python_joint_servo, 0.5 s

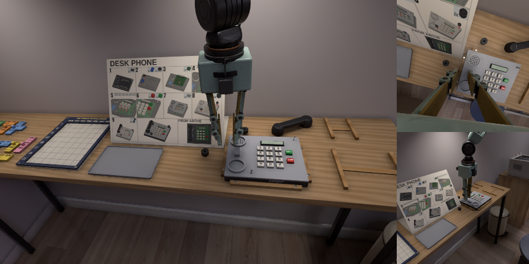R joints 50 46 102 -1 32 33, 536 -605 97, 0 -1 -100, -99 -13 0, 33. Torso joints 158. Camera 480 -83 520, 21 -77 -61, -98 -18 -11
arm.servo_j([0.871, 0.800, 1.774, -0.011, 0.563, 0.575])
arm.gripper.move(0.033)
torso.move(0.158)

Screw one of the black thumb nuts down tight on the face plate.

arm.servo_j([0.815, 0.886, 1.628, 0.002, 0.629, 0.306])
arm.gripper.move(0.038)
